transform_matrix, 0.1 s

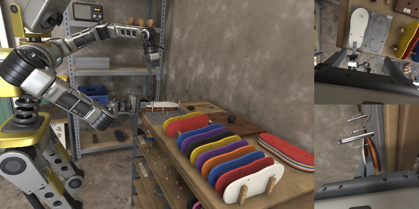R 549 133 50, 98 17 -6, -6 0 -100, 3. L 550 69 241, 21 1 -98, 7 -100 0, 110. Base. Camera 249 -863 439, 31 88 -35, 95 -31 7
right matrix: 0.168 -0.062 0.984 0.549 -0.986 0.001 0.169 0.133 -0.011 -0.998 -0.061 0.050; gripper: 0.003
left matrix: 0.976 0.069 0.206 0.550 0.067 -0.998 0.014 0.069 0.207 0.000 -0.978 0.241; gripper: 0.110
base: 0.000 0.000 0.000

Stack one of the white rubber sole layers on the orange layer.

right matrix: 0.168 -0.060 0.984 0.549 -0.986 0.001 0.169 0.133 -0.011 -0.998 -0.059 0.050; gripper: 0.013
